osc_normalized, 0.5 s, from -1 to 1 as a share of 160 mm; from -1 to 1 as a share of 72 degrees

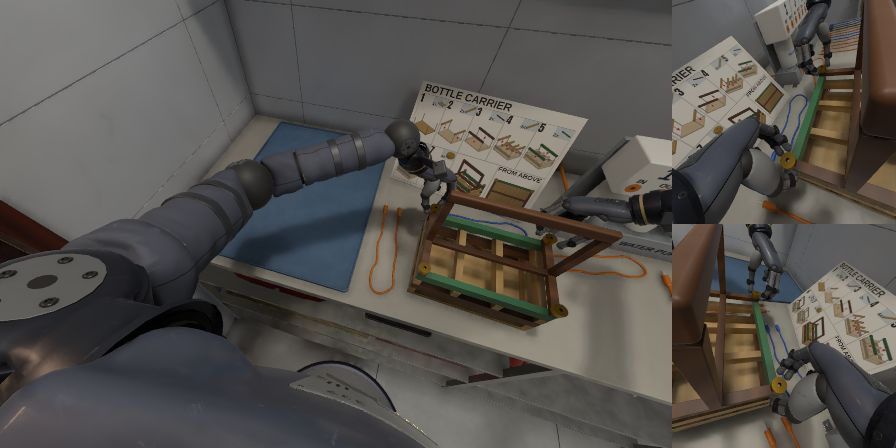R 616 -294 135, -24 14 -96, 51 86 0, 31, tips 15 23 124, 24 70 126, 6 69 125, -10 41 64, -22 41 56. L 593 -27 135, -19 -19 -96, -73 69 0, 30, tips 15 -24 125, 24 -69 125, 6 -69 125, -9 -40 62, -22 -40 56. Base. Head 25 55. Camera 117 31 644, 52 24 -82, 42 -91 0

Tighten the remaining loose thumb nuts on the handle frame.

[-0.004, 0.001, -0.002, 0.002, 0.005, 0.006, 0.38, 0.000, 0.000, 0.000, 0.000, -0.006, 0.000, 0.000, -0.006, 0.000, 0.000, 0.000, 0.000, 0.005, -0.007, 0.021, 0.001, 0.002, -0.001, 0.000, 0.000, 0.000, 0.40, 0.001, -0.007, 0.000, 0.000, 0.000, 0.000, 0.000, 0.007, 0.000, -0.001, 0.001, 0.008, 0.006, 0.008, 0.021, 0.000, 0.000, 0.000, 0.000, 0.000]
